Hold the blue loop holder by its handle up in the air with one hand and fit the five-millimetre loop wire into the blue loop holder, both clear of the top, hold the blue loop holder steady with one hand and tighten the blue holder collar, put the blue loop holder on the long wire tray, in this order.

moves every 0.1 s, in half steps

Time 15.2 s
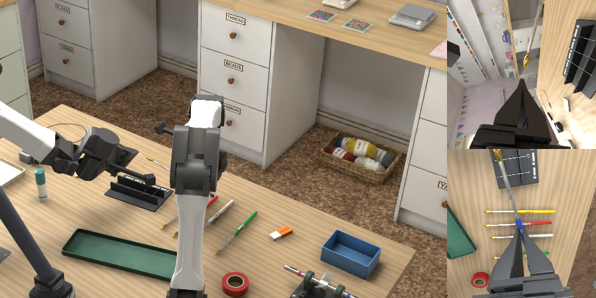C534 R488766613496599513536489593008 L457754628528527592453588489000

hold
R492498497499502504500 L507494498500504500500
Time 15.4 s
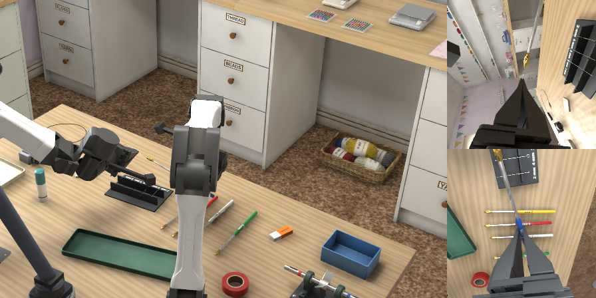C534 R488766613496599513536489593008 L457754628528527592453588489000

R489498494497504508500 L513494494500508500500
R487498494497504509500 L515494495500510500500
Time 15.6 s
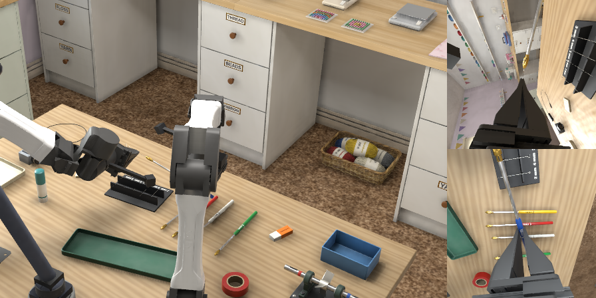C534 R487766612495599512537491592008 L458754627529527592452587490000

R485498495497504509500 L514494496500510500500
L510496495
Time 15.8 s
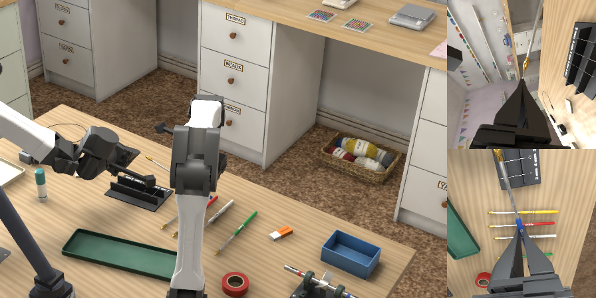C534 R487766612494599511538492592008 L458754627530527591451587491000

R492498499501500504500 L506498496499504497500
hold
R493498502501498503500 L503498497499502497500
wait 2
L503498499499502497518
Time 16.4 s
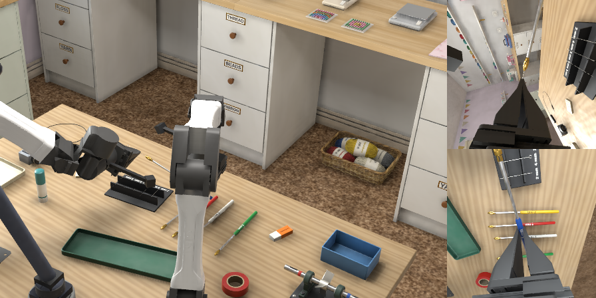C534 R487766612494599511538492592008 L458754627531527591451587491000

hold
hold
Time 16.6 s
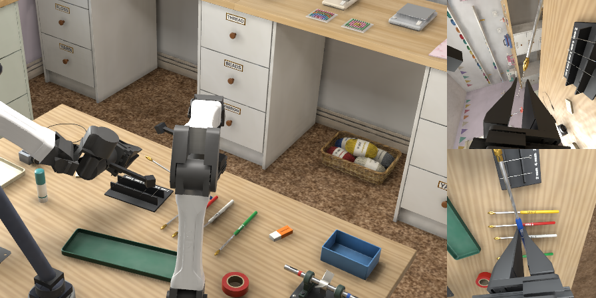C534 R487766612494599511538492592008 L458754627531527591451587491018

hold
L503498497499502497506
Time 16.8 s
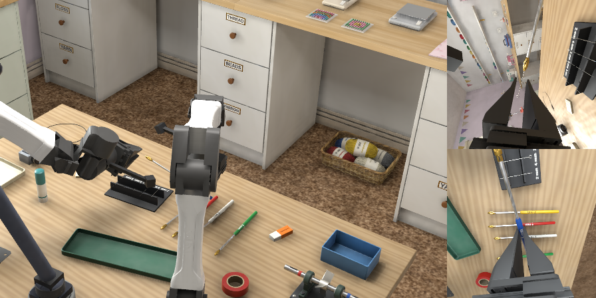C534 R487766612494599511538492592008 L458754627531527591451587491018

L504498499494508498500
L504500501488514498510
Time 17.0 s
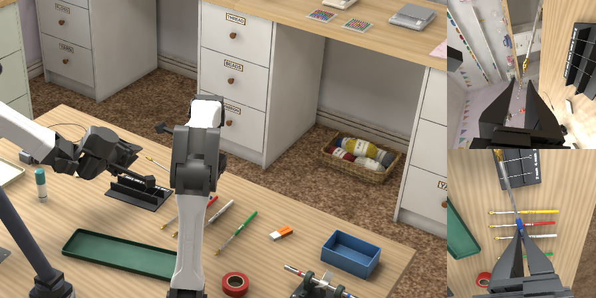C534 R487766612494599511538492592008 L459755627532528591451587491024

L501500503477524498500
L499500504470534500500
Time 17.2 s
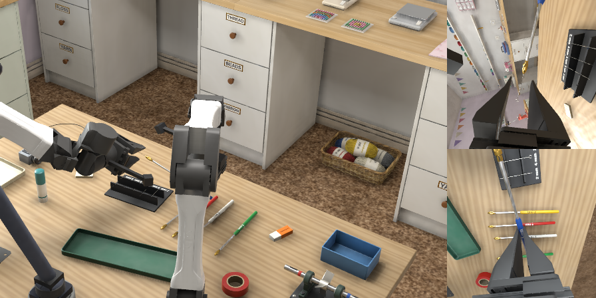C534 R487766612494599511538492592008 L459755627539533586451586489034

L497498501466538499500
L501496498463542498500
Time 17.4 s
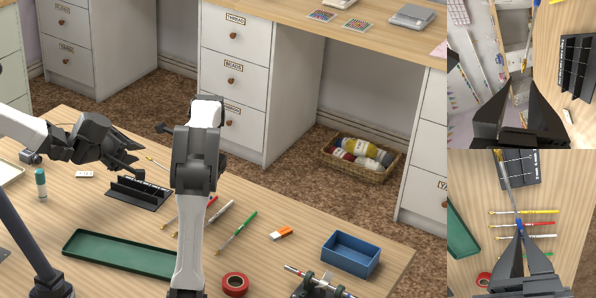C534 R487766612494599511538492592008 L459756628546540579449585486034

L503492497463542496500
L503488497464540494500
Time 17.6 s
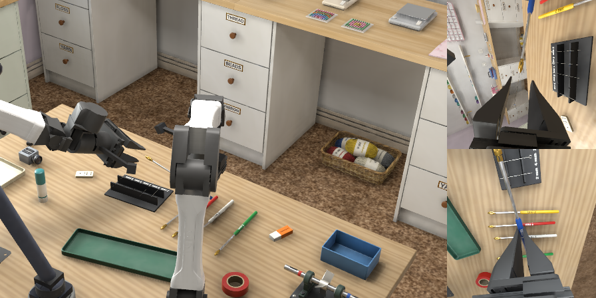C534 R487766612494599511538492592008 L459757627559552562447583481034

L504486495463540491500
L506486496463540491500
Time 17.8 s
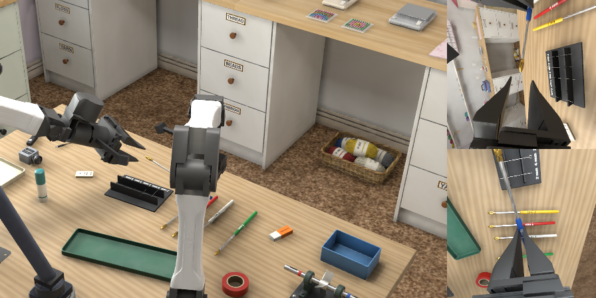C534 R487766612494599511538492592008 L459756626567557547446582478034

L507496498463540491500
L505506498460538492500
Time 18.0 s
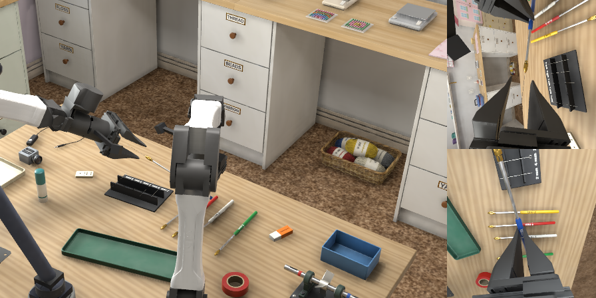C534 R487766612494599511538492592008 L460755626575559530447581476034

L503508497458538492500
L503504497459538490500
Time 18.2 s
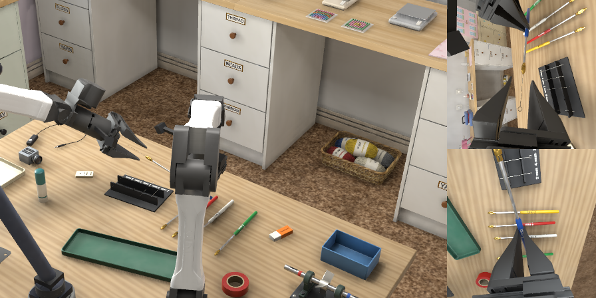C534 R487766612494599511538492592008 L461756626579560512445579471034

L505502498460538488500
L504502499460536488500
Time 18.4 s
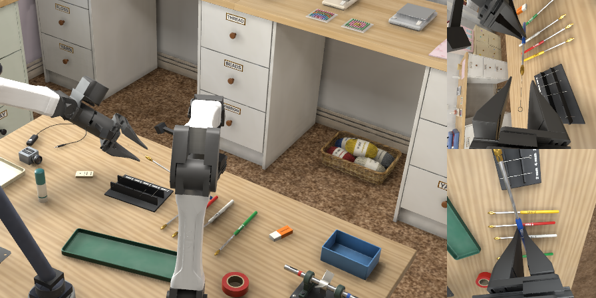C534 R487766612494599511538492592008 L461756625582557495445577468034

L506504502460536486500
L504506501462532487500
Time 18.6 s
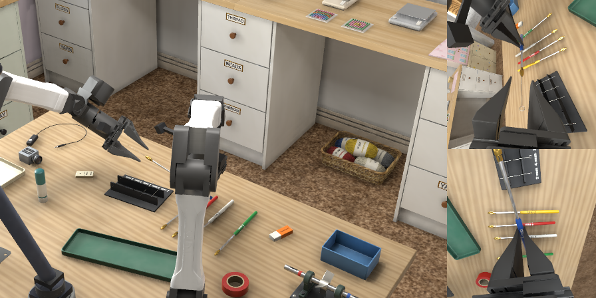C534 R487766612494599511538492592008 L462756625583551477444575465034

L503506503472526490500
L503504503480516491500
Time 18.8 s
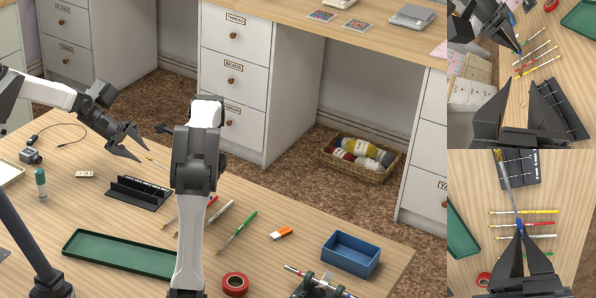C534 R487766612494599511538492592008 L462756625582545465443573462034

L501502504489508494500
L499502504494504498500
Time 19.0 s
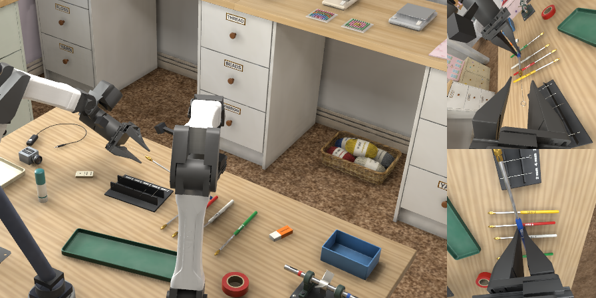C534 R487766612494599511538492592008 L462756625582542460444573461034

L501502504
hold
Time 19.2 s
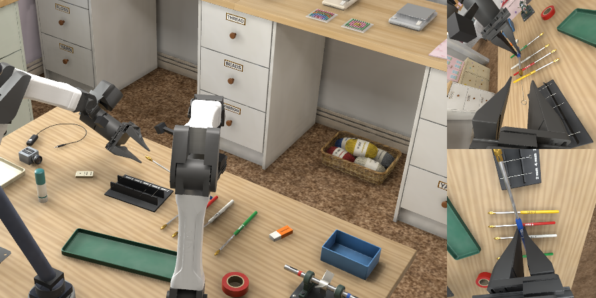C534 R487766612494599511538492592008 L462756625581542460443573461034

L501502503498502499497
L505502493499504496496
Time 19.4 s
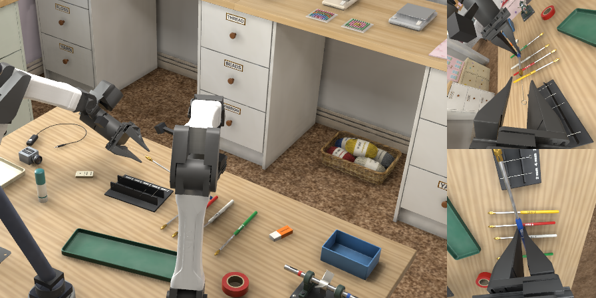C534 R487766612494599511538492592008 L463756625581542460443573462031

L510502484501506490500
L511504481502506488497
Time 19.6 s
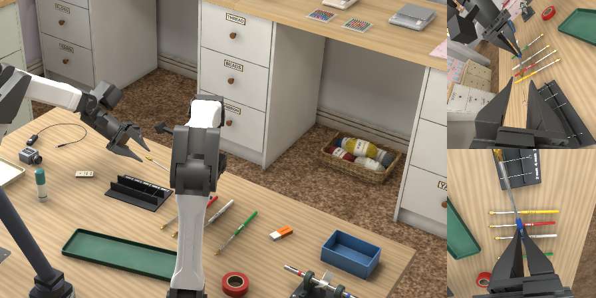C534 R487766612494599511538492592008 L463756624582540459445575463030

L510506476502508488500
L510502478504508489497
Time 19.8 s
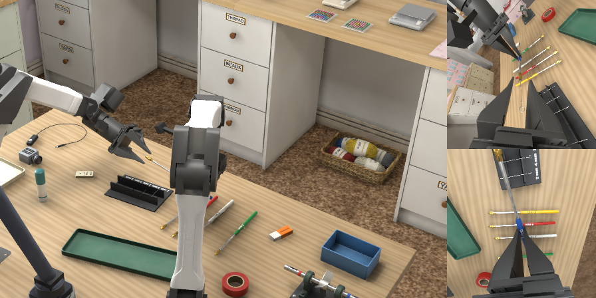C534 R487766612494599511538492592008 L464757623583538459447577465027

L511498481504508489500
L508498488503504491497
